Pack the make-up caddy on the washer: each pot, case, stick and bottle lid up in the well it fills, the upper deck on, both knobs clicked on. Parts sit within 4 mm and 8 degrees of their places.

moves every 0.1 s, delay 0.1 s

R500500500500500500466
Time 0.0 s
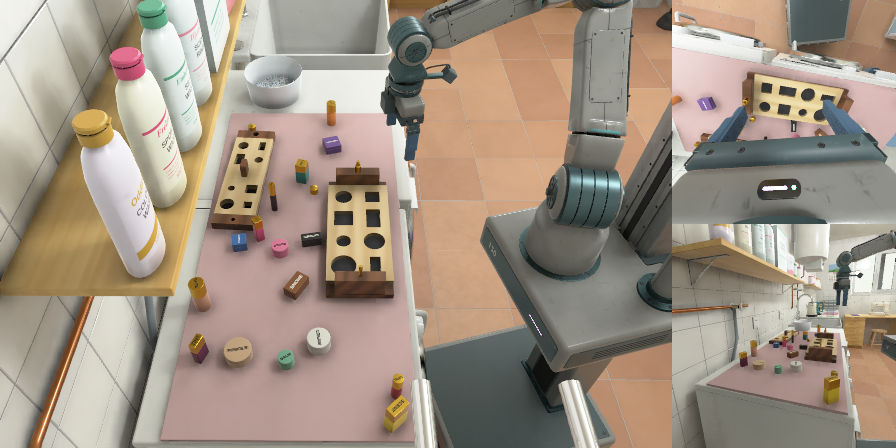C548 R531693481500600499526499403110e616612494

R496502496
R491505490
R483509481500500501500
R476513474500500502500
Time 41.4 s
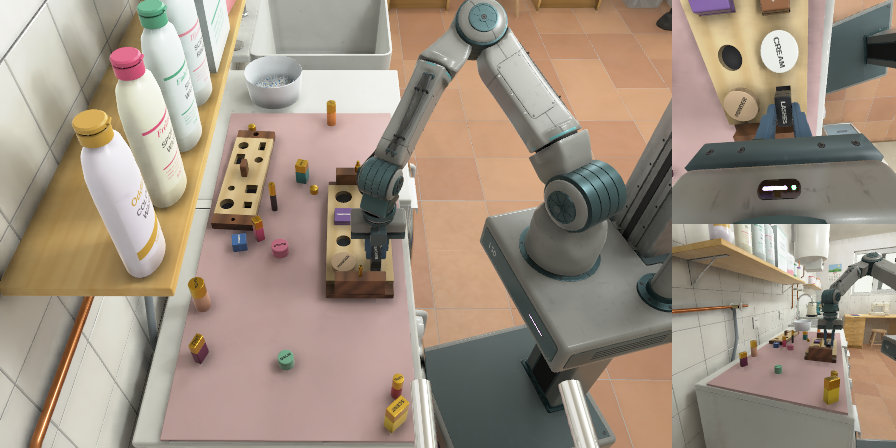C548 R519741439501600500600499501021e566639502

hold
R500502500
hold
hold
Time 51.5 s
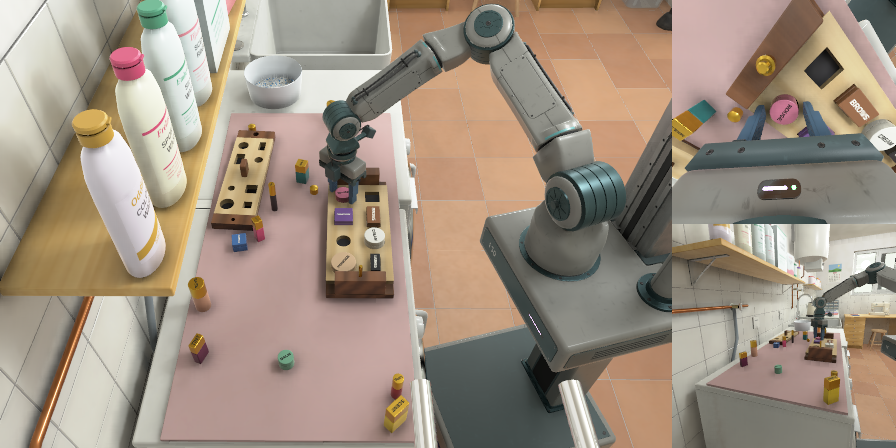C548 R500748493502600500574499433054e576649514

R498491499500501501500
R494483496500502501500
R484479490499505502500
R471481484498508502500
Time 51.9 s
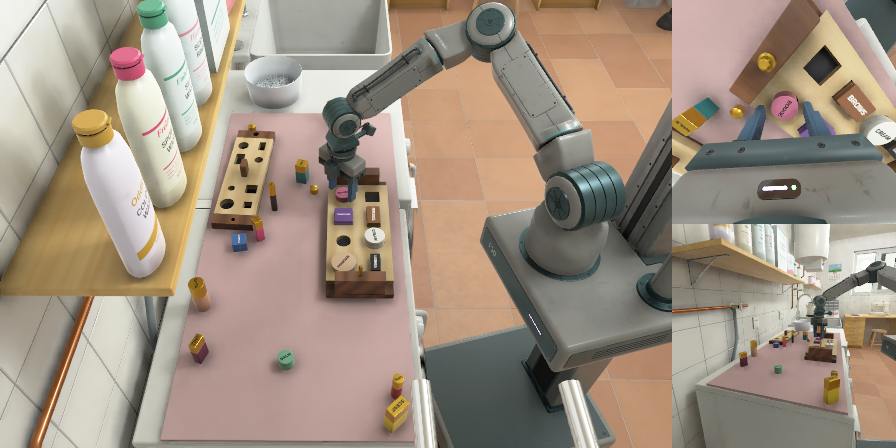C548 R500745493501600500573499432054e576647513

R460487478498512502500
R454493474498514503500
R451499473498515504500
R451502473497515504500
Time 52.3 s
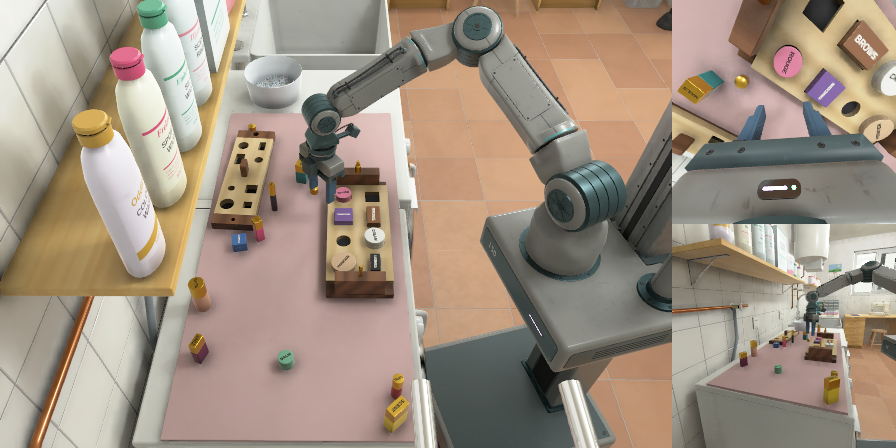C548 R485740484498600497562499422054e566648508

R451503473498515504500
R451502473498515504500
R451502473499515504500
R452503474499515504500
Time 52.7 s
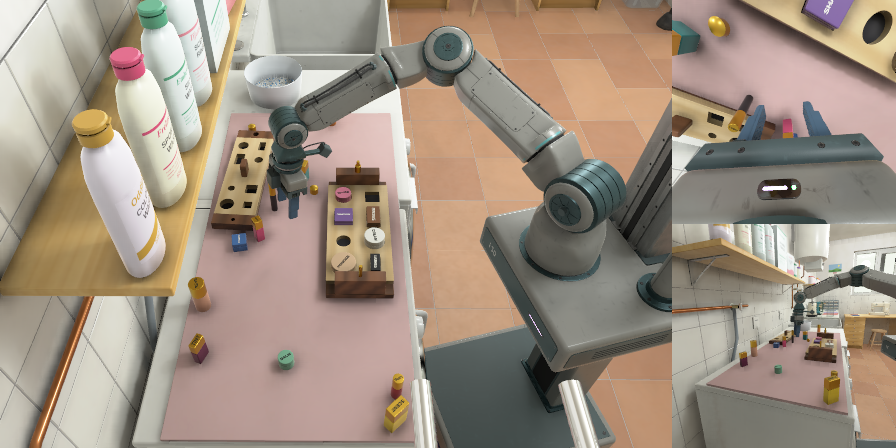C548 R465741473493600495544499410054e551654499

R455503475499514504500
R459502477499512504500
R466503483500510504500
R474504487500508503500
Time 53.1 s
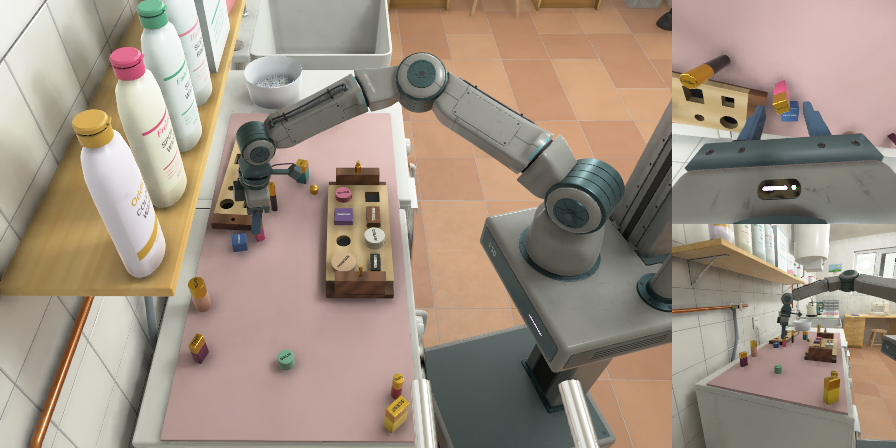C548 R447742463488599495525498403054e538661486

R485505493500505502500
R493506496
R497505499
hold
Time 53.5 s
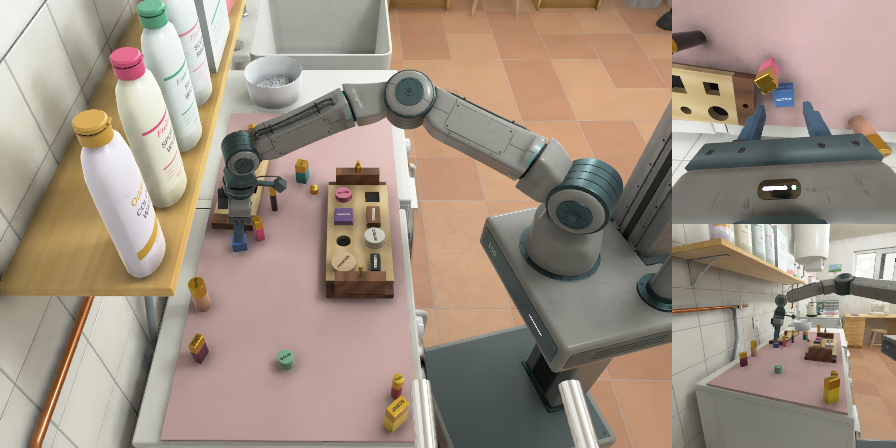C548 R440744459485599496518499402054e533665480

hold
hold
hold
hold
R501505501
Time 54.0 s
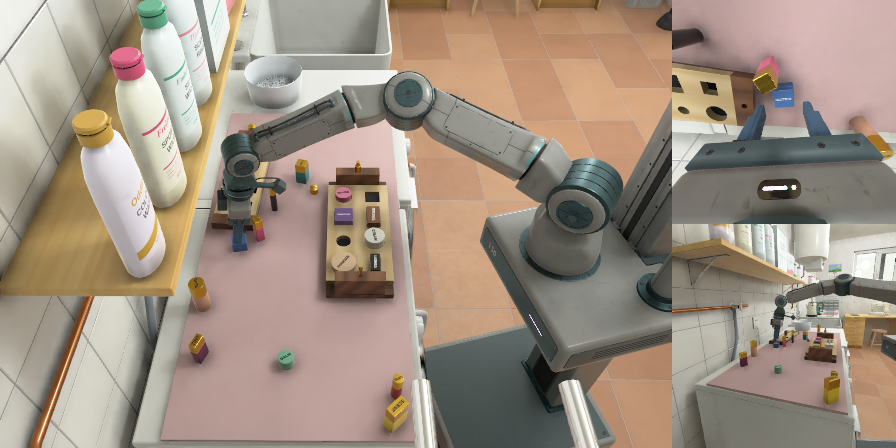C548 R440745459485599496518499402054e533666480

R501510501
R501515501
R500516500
R500513500
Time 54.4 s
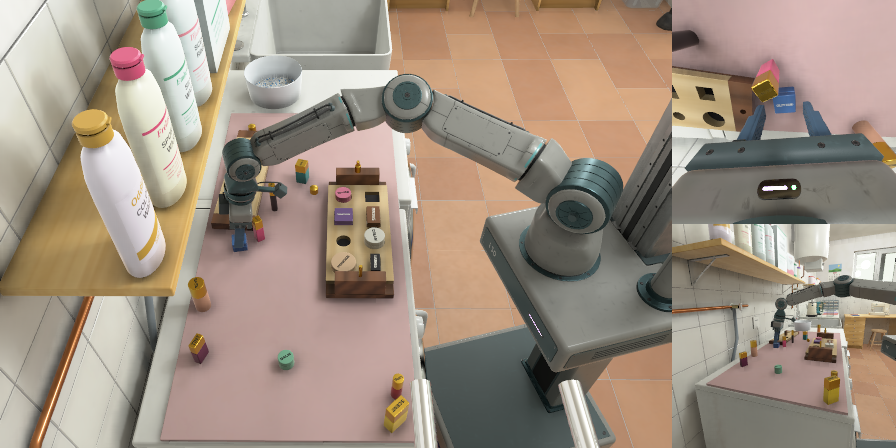C548 R440750459485599496518499402054e533667480

R500510500
R500506500
hold
R500500500
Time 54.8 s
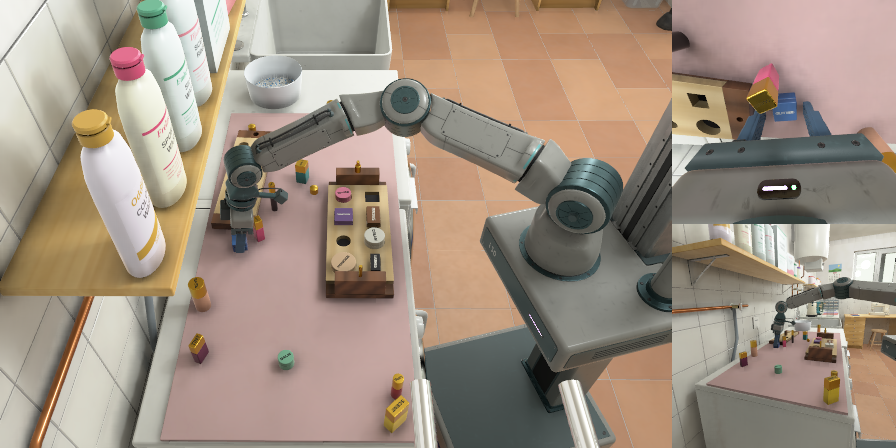C548 R440753459485599496518499402054e532670480

hold
hold
R500500500500500501473
hold
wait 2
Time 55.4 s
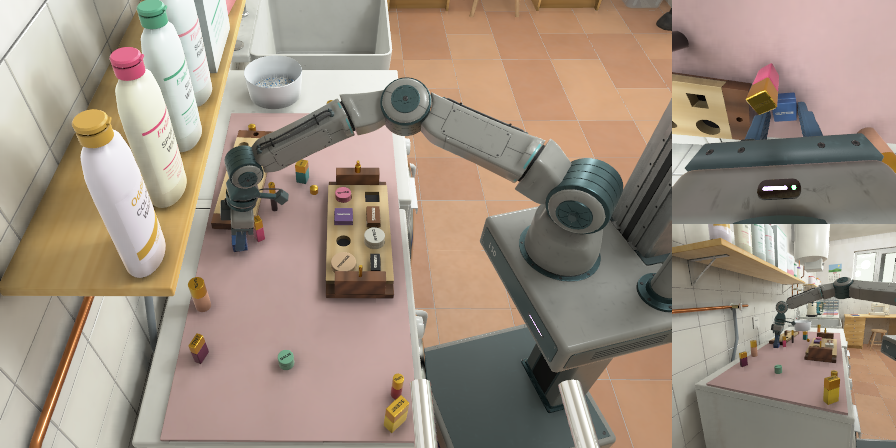C548 R440753459484599496518499402033e532670481

R500497500
R500491500500500499492
R500482500
R500473500
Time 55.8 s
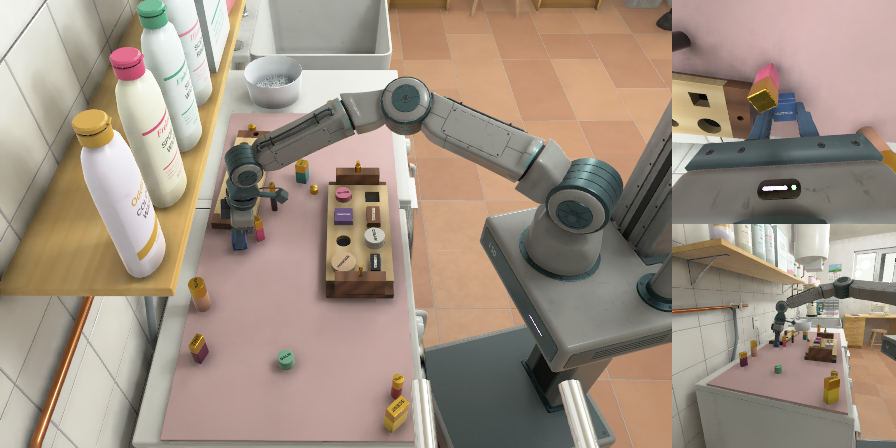C548 R440752459484599496518499402033e532669481

R504464502
R509455504
R519455508500501500500
R531461513500502500500
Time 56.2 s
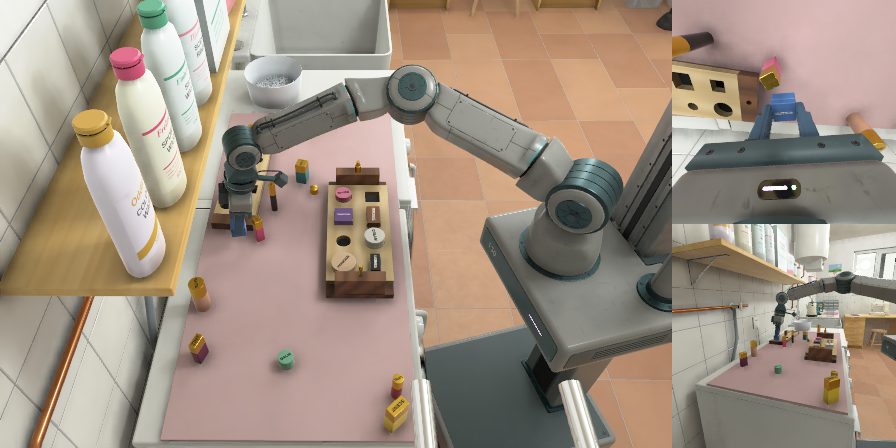C548 R441738460484599496518499402033e535661482

R541471517499503499500
R546480519499503499500e540464525
R549489520500503499500
R551494521500503499500
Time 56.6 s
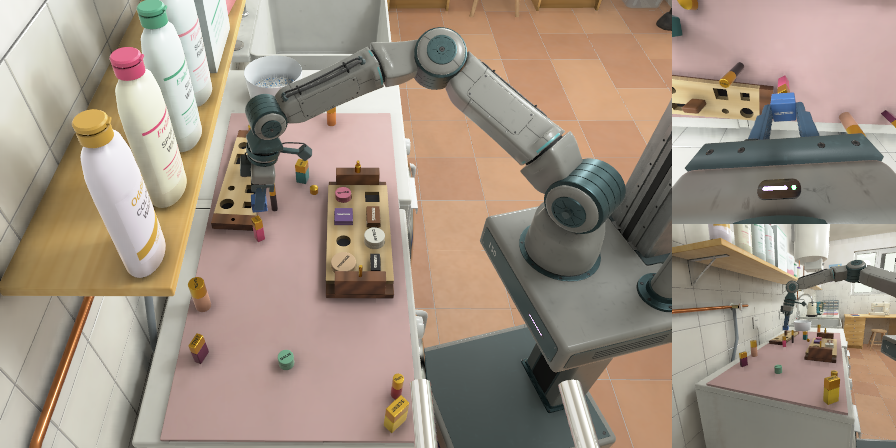C548 R456725466484599497515499401033e549646491

R551498521500503500500
R551501522499504500500
R551503521499504499500
R551504521500503499500
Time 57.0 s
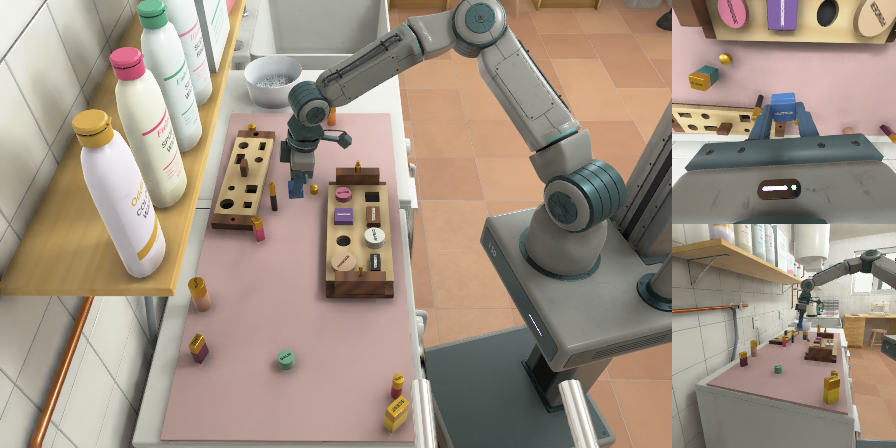C548 R476723475483599498510499400033e567635499

R550505521500503499500
R550506521500503500500
R549509521499503500500
R549513520500503500500
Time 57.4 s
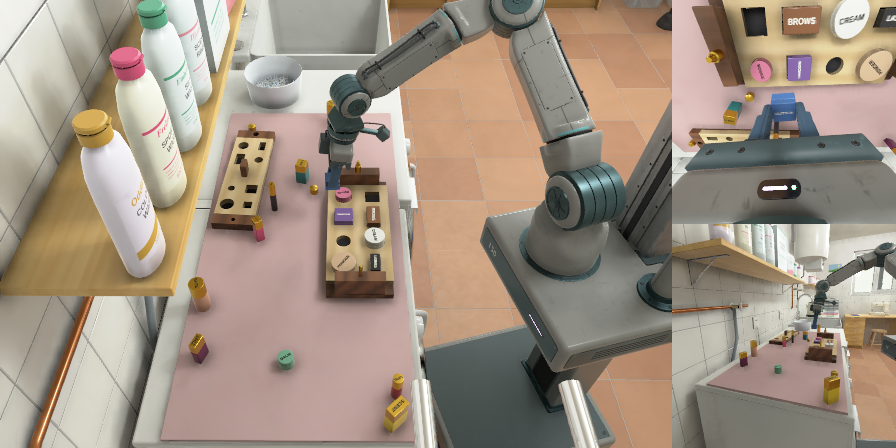C548 R497725484483599498505499400033e584628504

R545519518500503499500
R538524515500502499500
R526527511
R515526507500501500500
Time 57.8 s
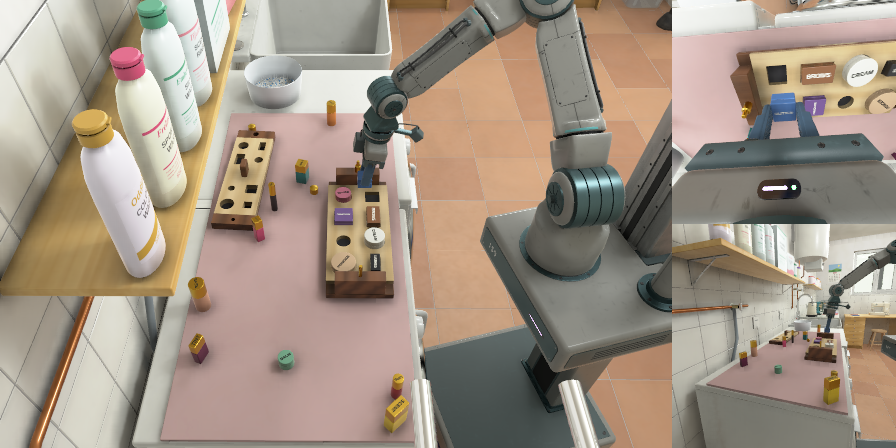C548 R515732491483599499502499400033e598625506

R506521503
R502515500
R500509500
R500504500
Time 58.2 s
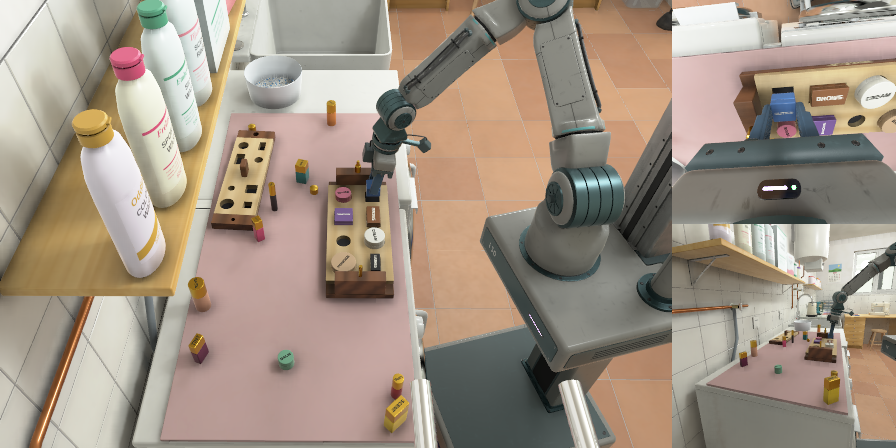C548 R519741493483599499501499400033e597628508

hold
hold
R500500500
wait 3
R500501500
R500503500
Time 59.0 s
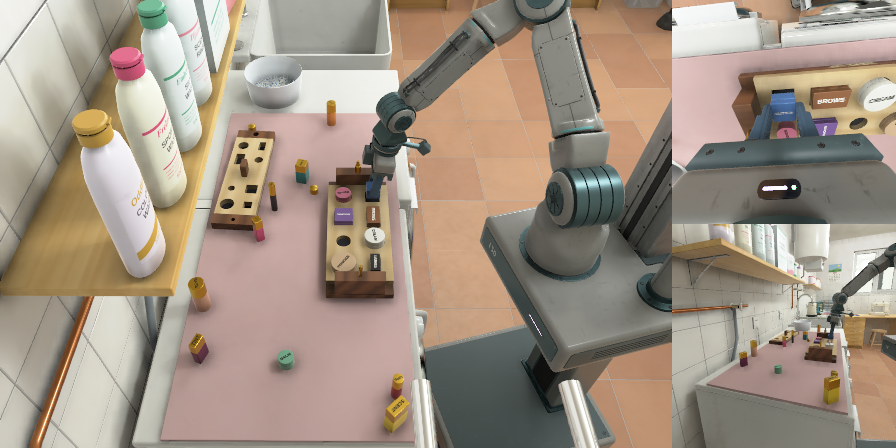C548 R519742493483599499501499400033e596629508

R499505500
R499505500
R500505500
R500505500
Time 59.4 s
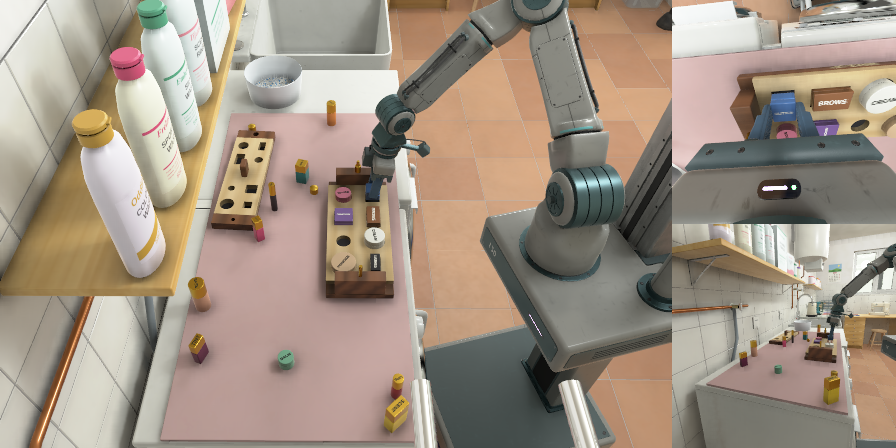C548 R518744493483599499501499400033e595630509

R500506500
R500505500
R500505500
R500505499
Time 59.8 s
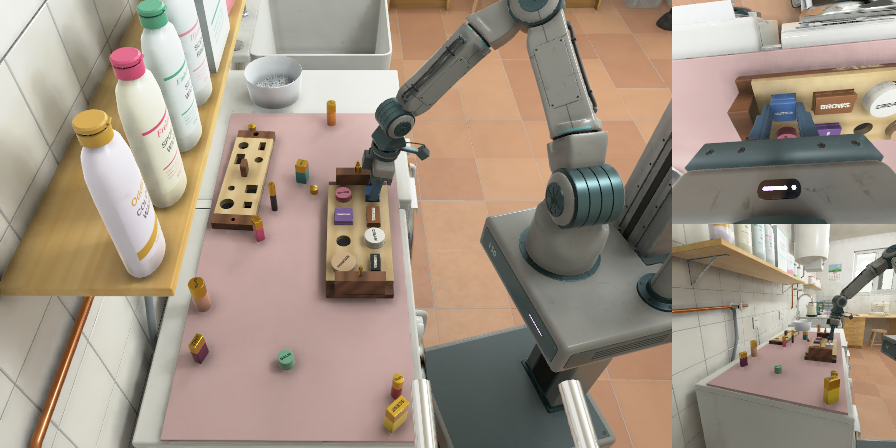C548 R519746493483599499501499400033e594631509

R500504500
R500502500
hold
hold
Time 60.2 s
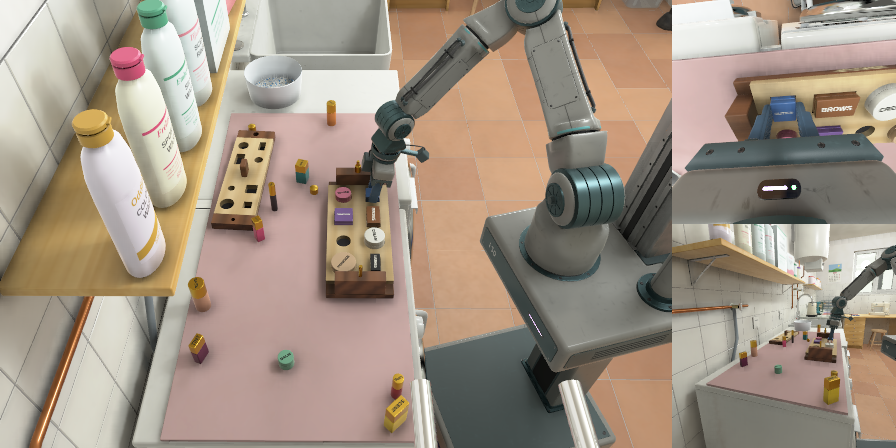C548 R518748493483599499501499400033e594631510

R500500500499500500511
hold
hold
hold
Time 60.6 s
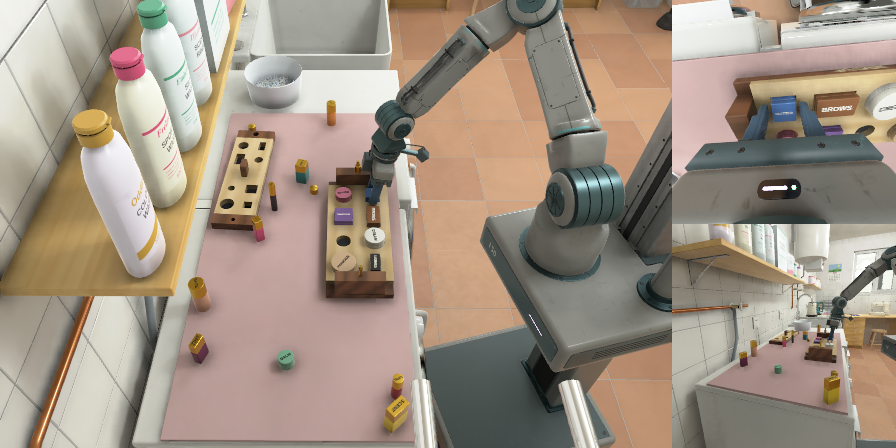C548 R518748493483599498501498400044e594632510

R500495499
R500486499501500500500
R497478493
R492473482
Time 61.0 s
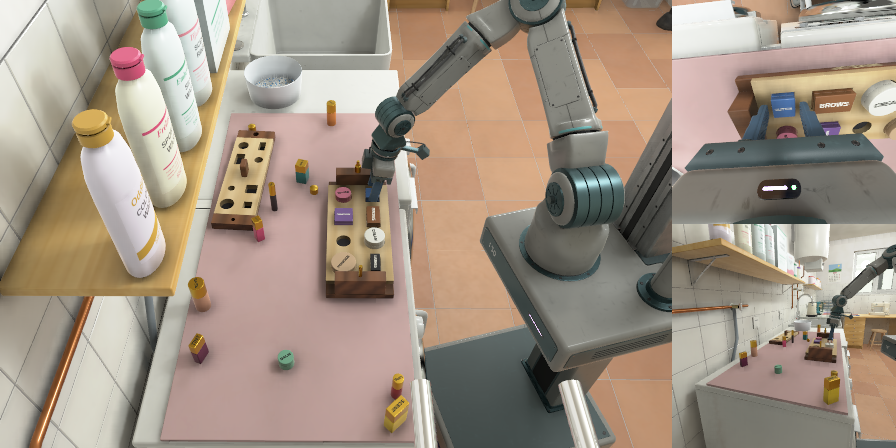C548 R518744493483599499501499400044e595630509

R487475470500499499500
R483481460500499498500
R480489453500499497500
R478494451500499497500
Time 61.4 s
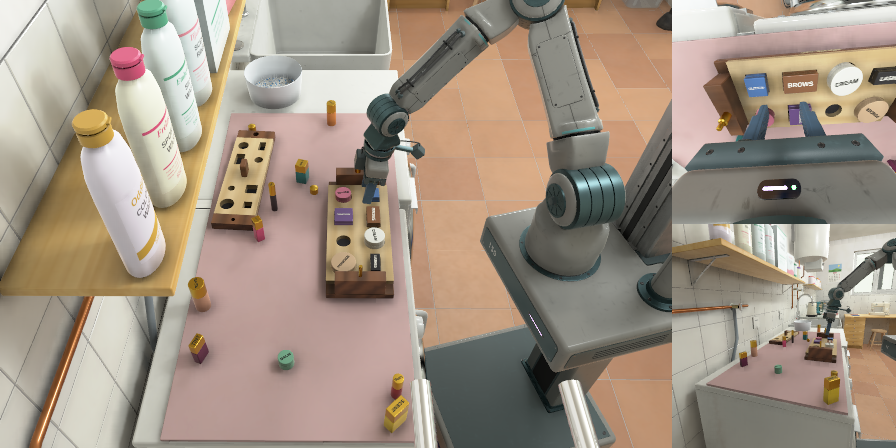C548 R513735480485599499502499400044e591625504

R478499450500499498500
R479501450500499498500
R479502450500499498500
R479502450500499498500
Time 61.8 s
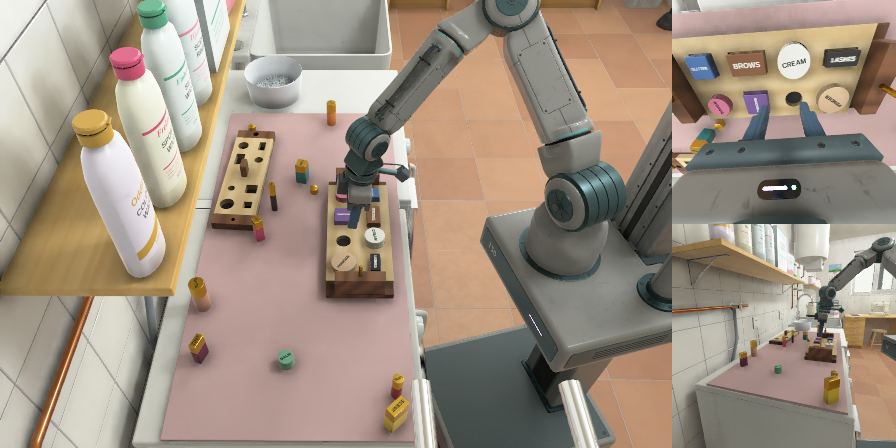C548 R505735459489599499503500400044e576624496

R479503450500498498500
R479503450499498498500
R479503450499499498500
R479503450500499498500
